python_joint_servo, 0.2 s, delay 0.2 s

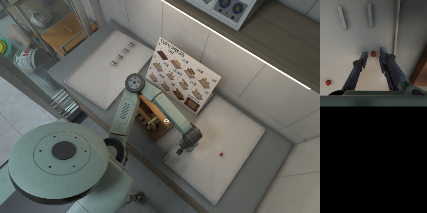R joints -28 106 87 128 75 83 86, 523 -227 34, 0 0 -100, 10 99 0, 32. Torso joints 616. Base. Camera 234 -267 1212, 31 24 -92, 63 -77 1
arm.servo_j([-0.493, 1.851, 1.512, 2.233, 1.315, 1.445, 1.509])
arm.gripper.move(0.032)
torso.move(0.616)
base.move(0.000, 0.000, 0.000)

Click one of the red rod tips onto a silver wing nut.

arm.servo_j([-0.489, 1.840, 1.535, 2.239, 1.338, 1.432, 1.503])
